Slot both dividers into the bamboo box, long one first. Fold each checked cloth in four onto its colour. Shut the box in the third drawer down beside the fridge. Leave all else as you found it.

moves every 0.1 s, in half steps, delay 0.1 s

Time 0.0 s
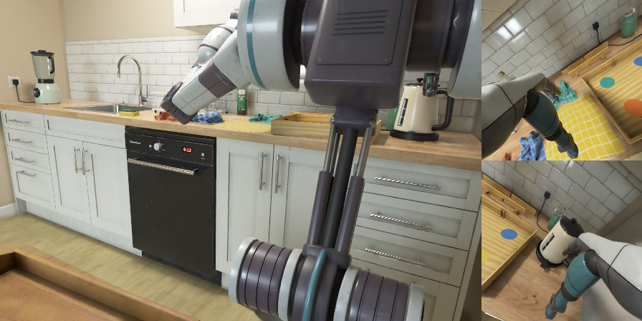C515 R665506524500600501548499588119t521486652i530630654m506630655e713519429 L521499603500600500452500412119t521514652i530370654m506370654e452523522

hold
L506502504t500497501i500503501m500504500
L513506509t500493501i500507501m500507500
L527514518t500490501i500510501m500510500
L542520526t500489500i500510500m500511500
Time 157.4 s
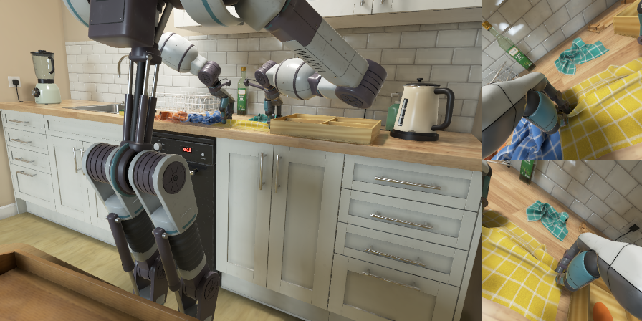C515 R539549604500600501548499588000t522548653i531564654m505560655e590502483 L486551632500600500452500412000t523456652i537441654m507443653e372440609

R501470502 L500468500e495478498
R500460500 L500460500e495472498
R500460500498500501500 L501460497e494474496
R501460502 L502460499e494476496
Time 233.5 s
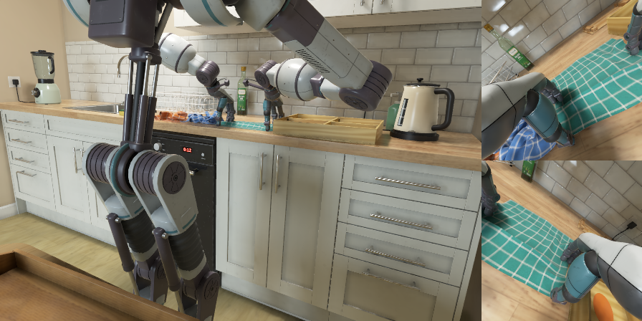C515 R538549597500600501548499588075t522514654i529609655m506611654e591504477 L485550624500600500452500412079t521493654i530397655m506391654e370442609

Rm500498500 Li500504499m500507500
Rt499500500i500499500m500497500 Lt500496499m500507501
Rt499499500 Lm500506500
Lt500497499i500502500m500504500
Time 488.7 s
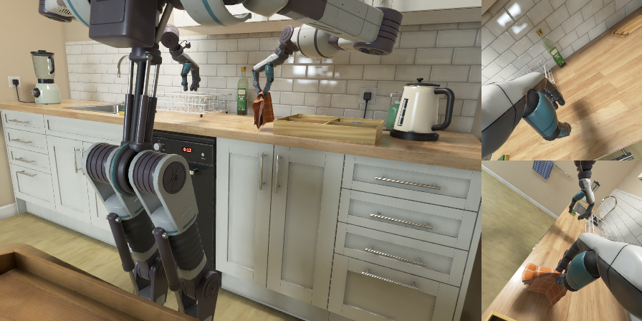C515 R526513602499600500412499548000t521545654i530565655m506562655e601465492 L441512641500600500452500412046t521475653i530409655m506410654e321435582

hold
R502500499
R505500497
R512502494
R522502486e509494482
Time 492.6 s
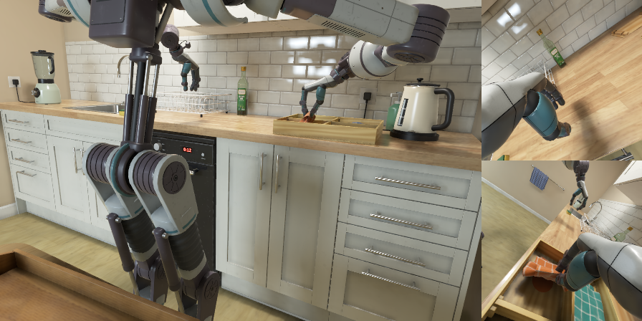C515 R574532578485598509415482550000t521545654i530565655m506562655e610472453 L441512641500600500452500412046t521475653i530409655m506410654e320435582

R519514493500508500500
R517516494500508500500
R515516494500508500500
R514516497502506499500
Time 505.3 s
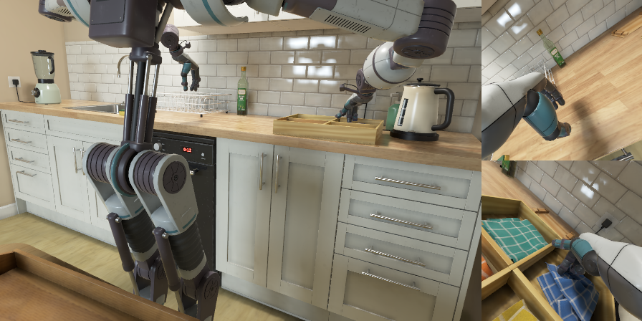C515 R624547592502599514515486598000t573603613i524568656m509554593e611469448 L441512641500600500452500412046t521475653i530409655m506410654e321435582

Rt460455490i501493498
Rt460455489i501495499
Rt459455490
R499500498t458453488
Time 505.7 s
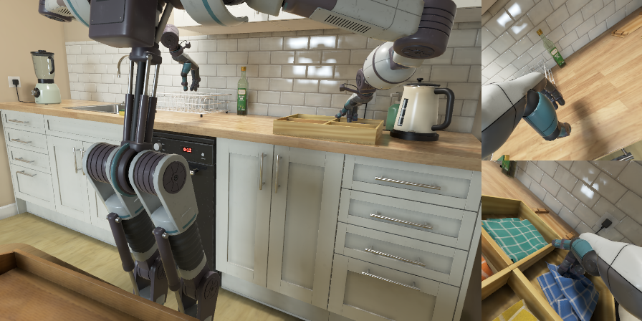C515 R624547592502599514515486598000t573604612i524569656m509554593e611469448 L441512641500600500452500412046t521475653i530409655m506410654e321435582

R499498498t460455489
R497498495t458453488i501493498
R494498492t458453488
R492500488t461455489i501493498
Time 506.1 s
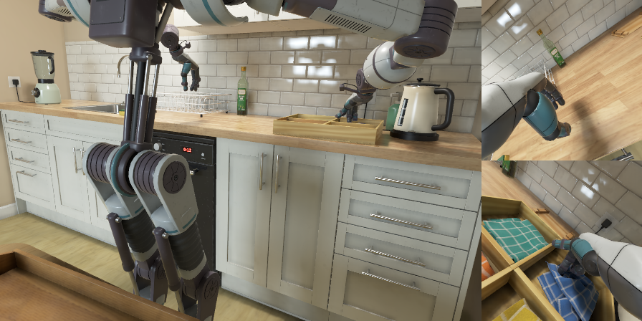C515 R624547591502599514515486598000t573603613i524570656m509554593e611469447 L441512641500600500452500412046t521475653i530409655m506410654e321435582

R492500488t458453487i501494499
R494500488t458453488
R494500488t459453488
R491500487t461455489
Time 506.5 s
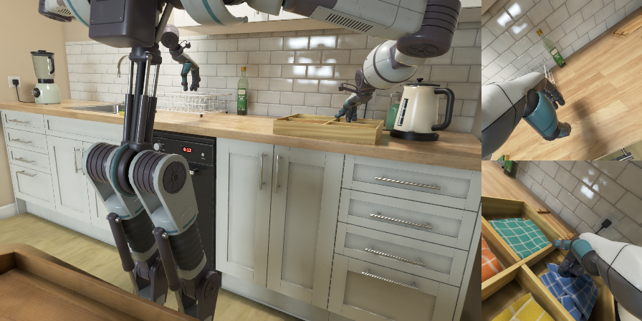C515 R622547588502599514515486598000t573603613i524569656m509554593e611469444 L441512641500600500452500412046t521475653i530409655m506410654e321435582

R492500488t460454488i501494499
R494500492t460455488
R495500494t460455490
Rt460454489i501494498
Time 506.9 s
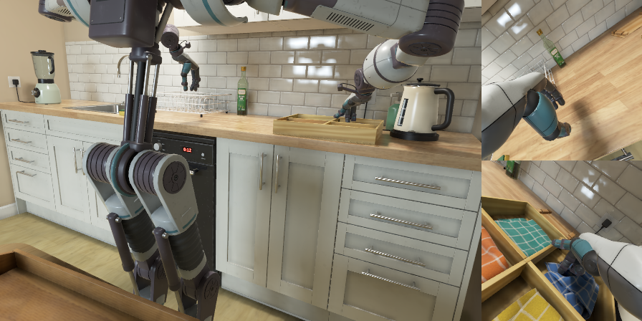C515 R621547586502599514515486598000t573603613i524570656m509554593e611468442 L441512641500600500452500412046t521475653i530409655m506410654e321435582

Rt460455490
Rt460455489
Rt459455490i501495499
Rt458453488
R499500498t458453488i501495499
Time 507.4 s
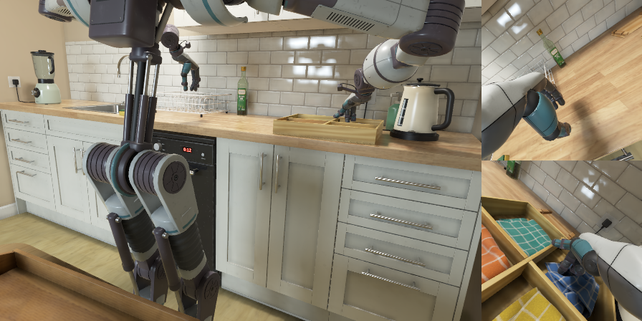C515 R621547586502599514515486598000t573603613i524569656m509554593e611468442 L441512641500600500452500412046t521475653i530409655m506410654e321435582

R500500496t460455489
R499500494t458453488
R498500492t460455489
R495500489t460455489
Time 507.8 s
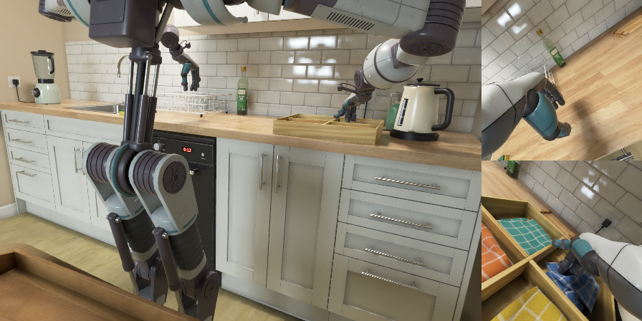C515 R620547585502599514515486598000t572603613i524571657m509554593e611468441 L441512641500600500452500412046t521475653i530409655m506410654e321435582

R494500488t458453488
R494500488t460455490
R496500488t459453487
R497500490t459453487
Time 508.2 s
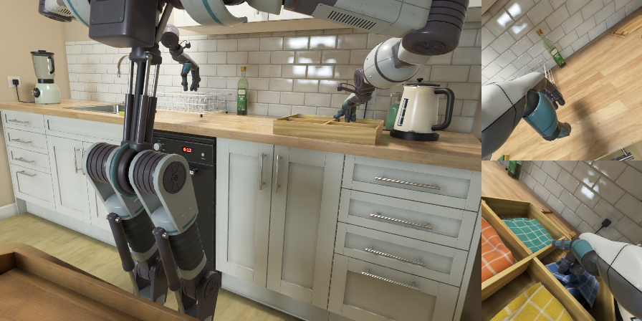C515 R619546583502599514515486598000t572603613i524571657m509554593e611468439 L441512641500600500452500412046t521475653i530409655m506410654e321435582

R498500492t460455489
Rt460454488
Rt460455490
Rt460455489
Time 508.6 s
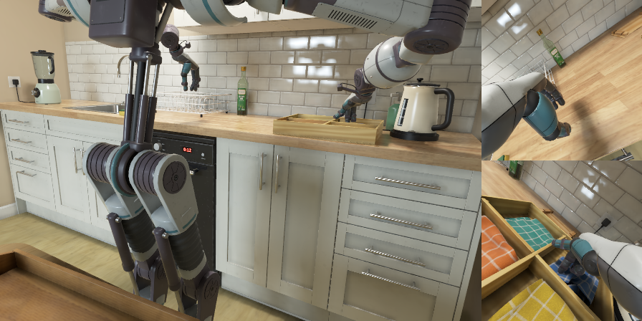C515 R619546581502599514515486598000t573603613i524571657m509554593e611467437 L441512641500600500452500412046t521475653i530409655m506410654e321435582

Rt460455490
Rt460455489
R500496500t460454489
R500490500t460455490
R500478500t459455490
R500466500t460455489
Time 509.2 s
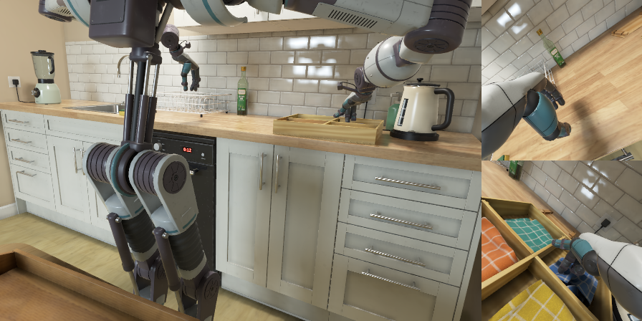C515 R619545581502599514515486598000t573604612i524571657m509554593e611467437 L441512641500600500452500412046t521475653i530409655m506410654e321435582

R500458500t458453488
R500456500t460455489
R500456500t460455489e504478495
R500456500t459453488i500493498
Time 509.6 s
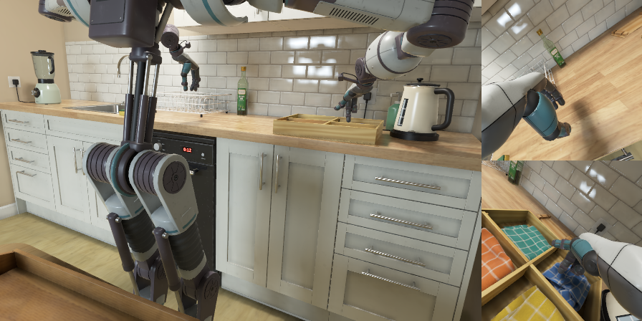C515 R619536581502599514515486598000t573603613i524571657m509554593e612464436 L441512641500600500452500412046t521475653i530409655m506410654e321435582

R497456495500502500500t461454489
R491458487498504501500t460453488i499494498
R485462474496506502500t462454490i498494498
R478466462496508500500t463454489
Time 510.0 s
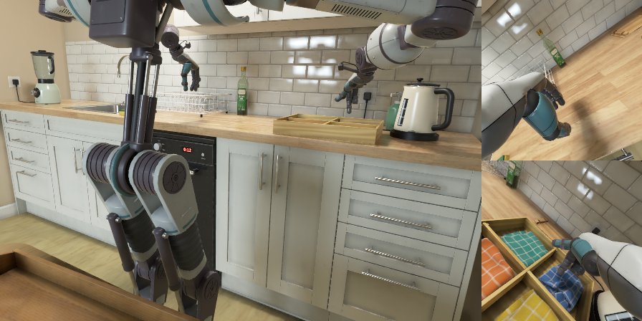C515 R618527579502599513517487598000t573604612i524568656m509554593e612460433 L441512641500600500452500412046t521475653i530409655m506410654e320435582

R470470450496512500500t463453489i497495499
R463472440495516503500t462451488i496496499
R457474434493516504500t464453490
R456476431493516504500t465453489i496495498
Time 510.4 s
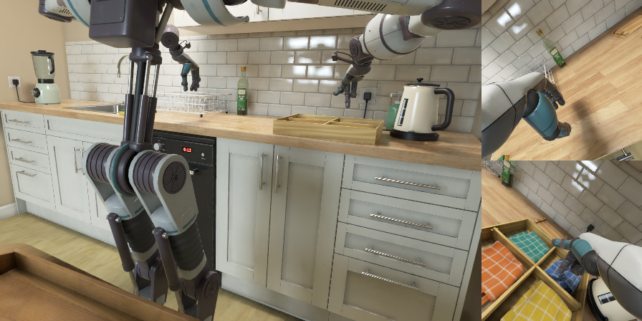C515 R611520567502599510527490596000t574604611i524571657m509554593e611456424 L441512641500600500452500412046t521475653i530409655m506410654e320435582

R456478428490518503500t462450490i495496498
R456478426490518503500t459448494i494496498
R455478429493518504500t459448496i495495498
R456480432493518504500t459448496i495496499
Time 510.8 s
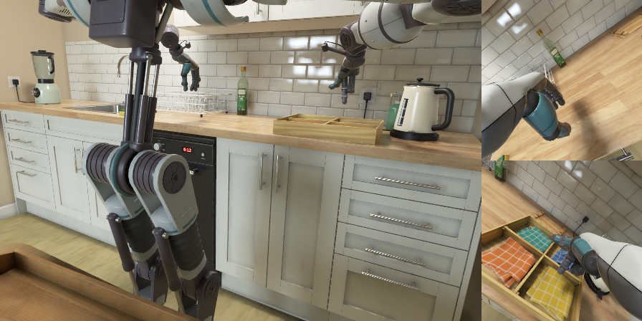C515 R601515551502600505539495592000t581607604i524569656m509554593e609452412 L441512641500600500452500412046t521475653i530409655m506410654e320435582

R466484443492514502500t459447496i496496499
R476488463492508502500t457445494i496498499
R488494481495504503500t458446494i497498499
R495498496t457446495
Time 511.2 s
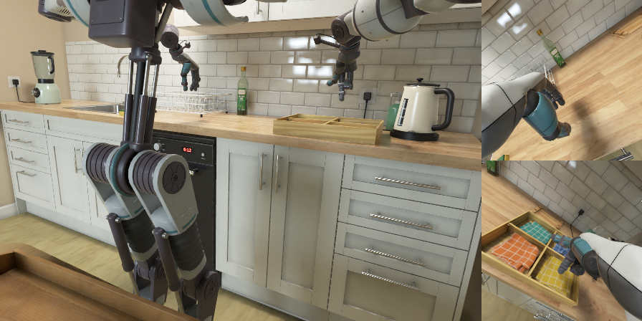C515 R595512540501600501547499588000t581607604i524571657m509554593e607448404 L441512641500600500452500412046t521475653i530409655m506410654e320435582

Rt458446494i497497499
R500500500500500500500t457446494i498497499
Rt457446494
Rt458447495i499493498
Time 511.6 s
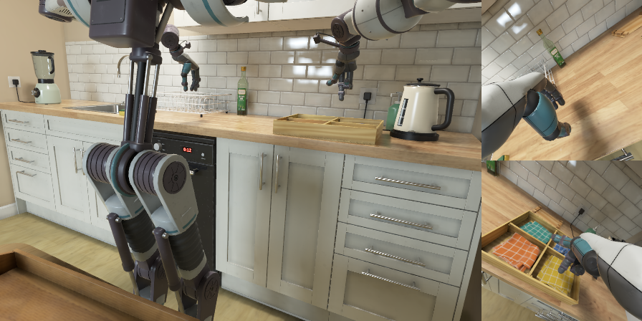C515 R594512540500600500548500588000t581608604i524571657m509554593e607448403 L441512641500600500452500412046t521475653i530409655m506410654e320435582

Rt457446498i498499500m500500501
Rt455441520i497517502m499502516
Rt454428538i497540502m498519543
Rt454409545i499548497m497556556
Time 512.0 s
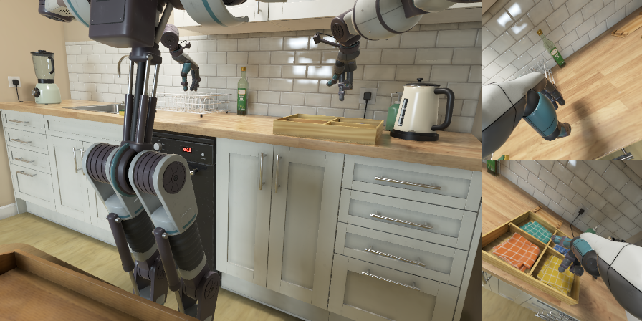C515 R594512540500600500548500588000t579607606i522589659m507557614e607448403 L441512641500600500452500412046t521475653i530409655m506410654e321435582

Rt449383543i502541494m499570541
Rt442372547i505521496m500554516
Rt448374547i504516495m500525501
Rt445371543m500509499
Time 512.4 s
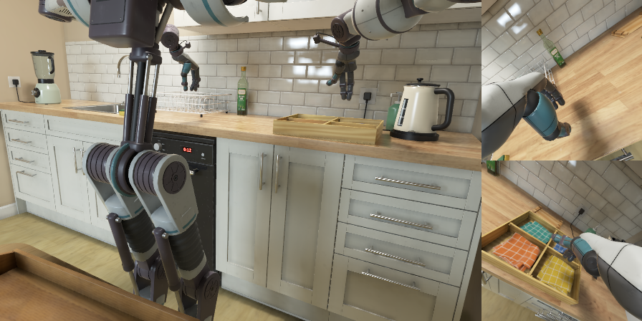C515 R594512540500600500548500588000t580608604i525624655m506625655e607448403 L441512641500600500452500412046t521475653i530409655m506410654e321435582

Rt445373543
Rt450376544i501506498
Rt446371542
Rt445373542
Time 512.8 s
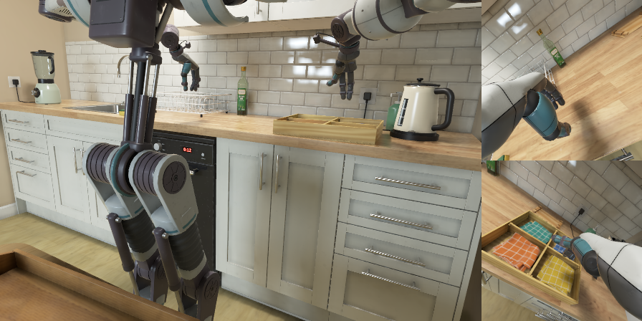C515 R594512540500600500548500588001t580608604i527627654m506630654e607448403 L441512641500600500452500412046t521475653i530409655m506410654e321435582

Rt450376544
Rt446371542i501504499
Rt445372542e499510498
Rt449376544
R500502500t446377544
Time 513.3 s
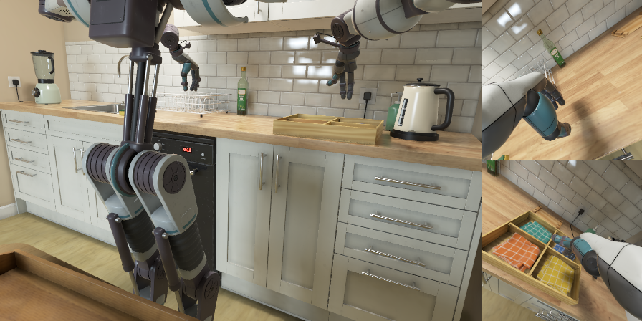C515 R594512540500600500548500588003t580607605i528631653m506630654e607448403 L441512641500600500452500412046t521475653i530409655m506410654e321435582

Rt449375543e499514498
Rt444372542
Rt444373543
Rt446373542e498514501
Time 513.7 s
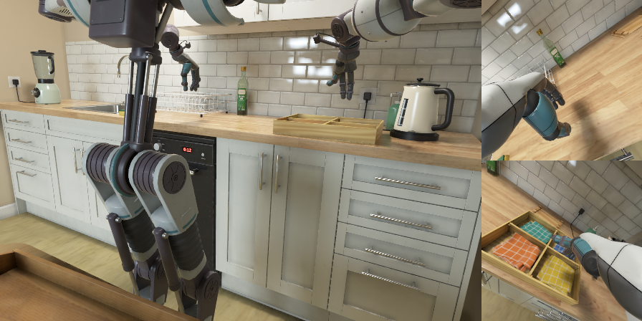C515 R594512540500600500548500588003t579607605i528631653m506630654e607451403 L441512641500600500452500412046t521475653i530409655m506410654e320435582

Rt449375541
Rt447373541e498518501
Rt450375543
Rt448372542e497520499
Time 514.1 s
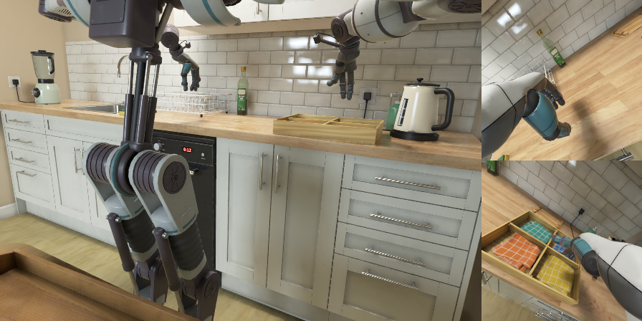C515 R595512540500600500548500588003t579607605i528631653m506630654e606453403 L441512641500600500452500412046t521475653i530409655m506410654e320435582

Rt447373543i501501500
Rt444372543e496522502
Rt444371542e496528502
R498502501t445373542i500502499
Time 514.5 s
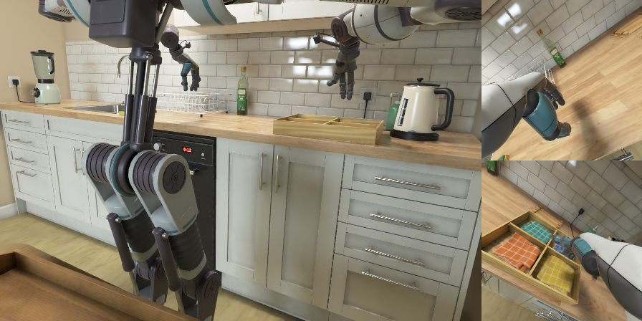C515 R595512540500600500548500588003t579607605i529631653m506630654e606457403 L441512641500600500452500412046t521475653i530409655m506410654e321435582

Rt445370539i500502499e496528502
Rt451375541e494536501
Rt445374541e493540504
Rt446373540e492540502
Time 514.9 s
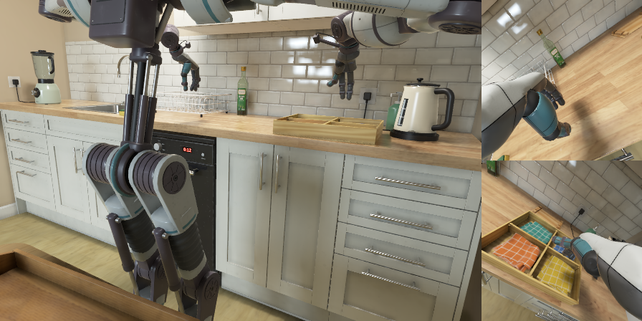C515 R594512540500600500548500588002t578607607i529629654m506630654e605463403 L441512641500600500452500412046t521475653i530409655m506410654e320435582

Rt446374541e490546503
R501498502t451375541e488552508
Rt452375541e490546507
Rt447373541
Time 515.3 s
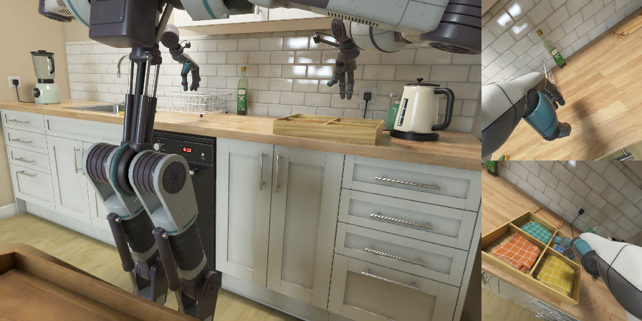C515 R595512540500600501548500588002t578607606i529628654m506630654e603473403 L441512641500600500452500412046t521475653i530409655m506410654e320435582

Rt449375543
Rt446374543
Rt448374543
Rt445372542
Rt444372542
Rt445374542i501505498
Rt450372541
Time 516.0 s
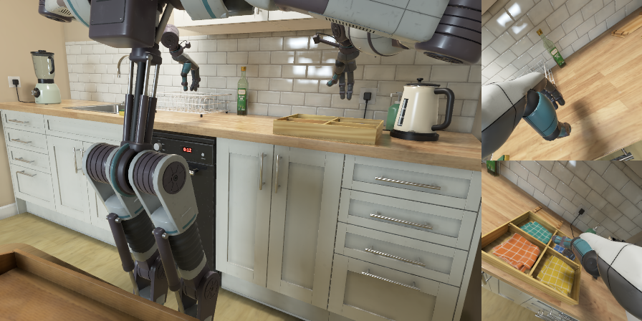C515 R595512540500600500548500588002t577607607i529628654m506630654e602475404 L441512641500600500452500412046t521475653i530409655m506410654e320435582

Rt447374540
Rt446372541
Rt446375542
Rt447373541
Rt447371540
Rt446370540
Rt445369540
Rt449375542
Rt448372540
Rt447371540
Rt447374543
Rt448375543
Rt447374542
Rt446373542
Rt448372542
Rt448375543
Rt444372542
Rt446374543
Rt445371541
Rt446370540
Rt445373541
Rt446373541
Rt446373540
Rt446384542i500502499m500498500
R500502491t445414541i500501500m500495500
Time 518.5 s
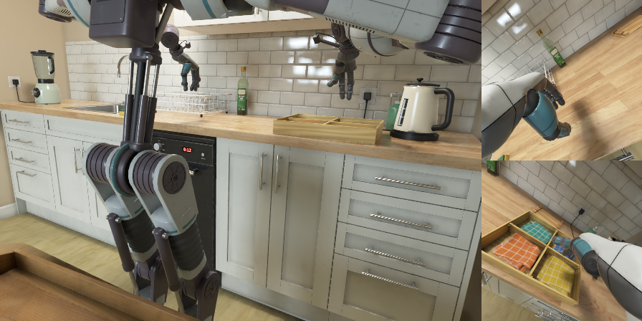C515 R595512540500600500548500588002t576607608i530628654m506630654e602475404 L441512641500600500452500412046t521475653i530409655m506410654e320435582

R502504481t445415541i500497501m500491501
R502506474502500499500t444414543i500496501m500490501
R502506470t441412546i500494501m500489500e504410460
R502506470502500499500t441413546m500489500e508372462
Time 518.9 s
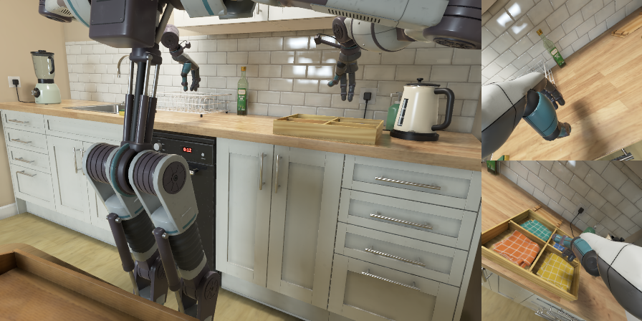C515 R595513536500600501548499588000t582609601i530624655m506620655e602469399 L441512641500600500452500412046t521475653i530409655m506410654e320435582

R503504471502500499500t440412547i500497500m500489500
R502508472502500499500t441413546i500498501m500489500e505330493
R501510463t440412548i500498501m500489500e491322500
R504510451502500499500t441413546m500490500e478342493
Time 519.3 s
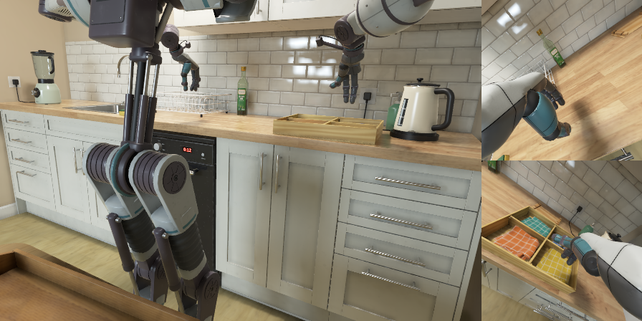C515 R595515530502600502548498588000t582609601i530620656m506606655e604438394 L441512641500600500452500412046t521475653i530409655m506410654e321435582

R506512441504500500500t440412547i500500499m500490500
R507516429504500500500t441413546m500489500
R509514421504500498500t440412547m500495499
R507526418504500498500t441413546i500499501m500495500
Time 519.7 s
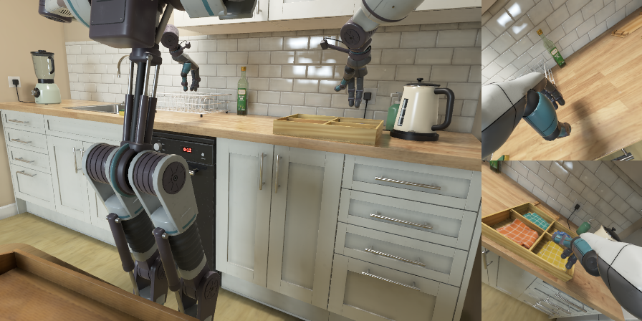C515 R597518516503600505547495588000t582609601i530618656m506592655e598410392 L441512641500600500452500412046t521475653i530409655m506410654e320435582

R508534424504500498500t440412547m500497500
R513540433504500498500t441413546i500499501m500497500
R516548443505502497500t440412547i500501499e485508470
R517556451505502497500t441413546i500502499
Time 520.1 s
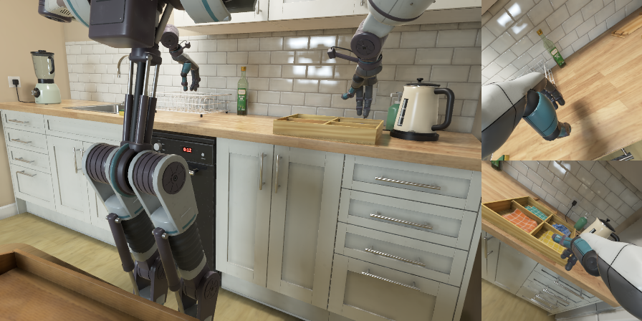C515 R599526501505600508547490588000t582609601i530618657m506589654e590403383 L441512641500600500452500412046t521475653i530409655m506410654e320435582

R520564456505500497500t440412547
R523570461504500495500t441413546i500500501
R520574465506500495500t440412547
R521576467506500495500t441413546i500499500
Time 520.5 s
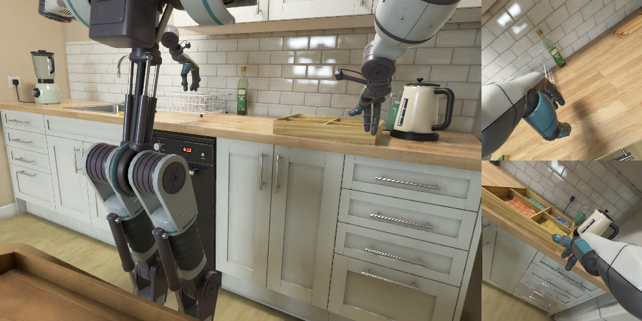C515 R604540492507599513547485587000t582609601i530620656m506589654e589412377 L441512641500600500452500412046t521475653i530409655m506410654e320435582

R522576468507500496500t440412547i500502499
R522576468507500496500t441413546
R521576467507500496500t440412547
R519572468504500495500t442416547i500489501m500497500
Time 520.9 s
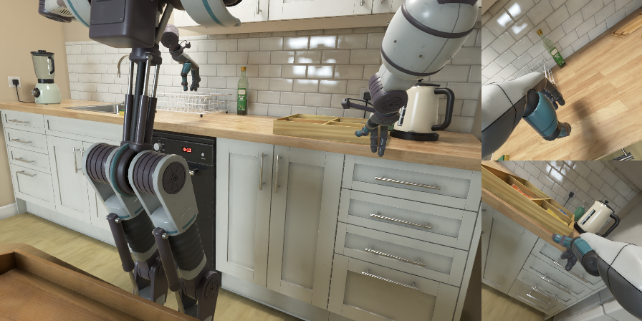C515 R609558485510598519547478586000t582609601i530617657m506589654e590427373 L441512641500600500452500412046t521475653i530409655m506410654e320435582

R519566470504500495500t442412548i500479502m500499500
R514550479505500497500t442412546
R511532486t444413548m500501500
R504514494t444413547i500496500
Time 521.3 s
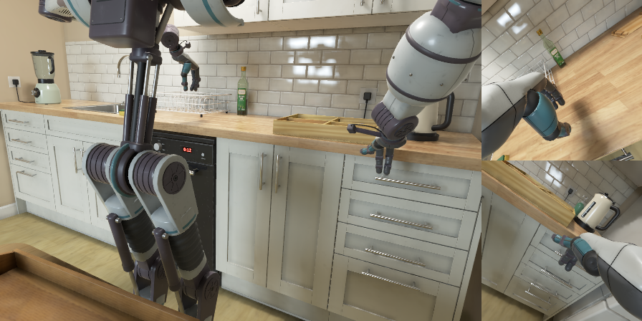C515 R612569480512597523546475585000t582609601i529595660m506587654e592433374 L441512641500600500452500412046t521475653i530409655m506410654e320435582

Rt441412548i500501500
R499500498t446414546i500497499
Rt443412548i500501500
Rt445414544i500497500
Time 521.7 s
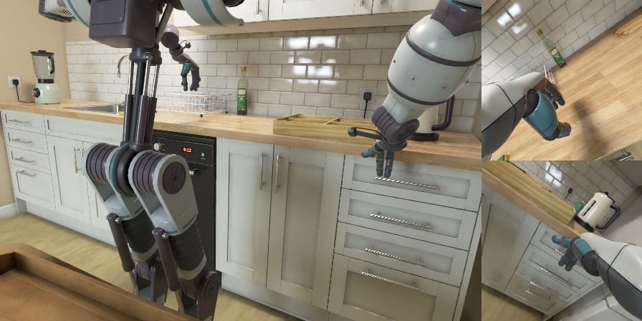C515 R613570480512597522546475585000t579607605i528592659m506588654e592434375 L441512641500600500452500412046t521475653i530409655m506410654e320435582

Rt444412546i499502500
Rt447415548i499498500
Rt448415543i499501500
Rt447414543i499498499
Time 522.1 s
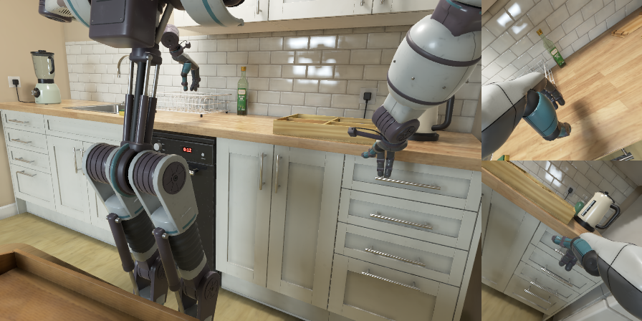C515 R613570480512597522546475585000t579608605i527594659m506588654e592434374 L441512641500600500452500412046t521475653i530409655m506410654e320435582

R500502500t449416545i499498500 L500498500
R499506498t448415543i500501500e505500511 L500496500
R499514498t447413544i500502500e509498513
R499522498498500501500t449416545i500499500e509506518 L500498500e496516500
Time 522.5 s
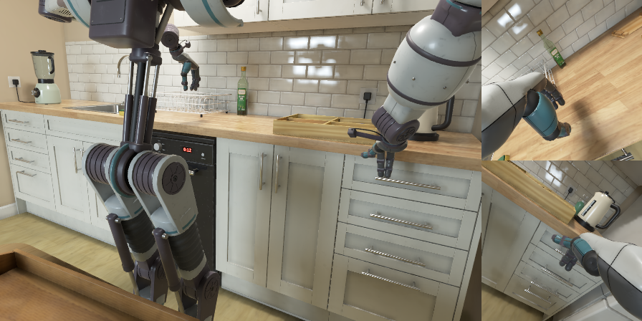C515 R612572479512597522546475585000t581608603i526595659m506588654e593434376 L441512641500600500452500412046t521475653i530409655m506410654e320436582

R502522499t447415546e509510518 Le494522501
R499530498t442411548i502501500e510514520 Le492532502
R500532500t446415547i501501500e508518520 Le492538502
R500534500t444413548i501497500e508520520 L503496501e493540504
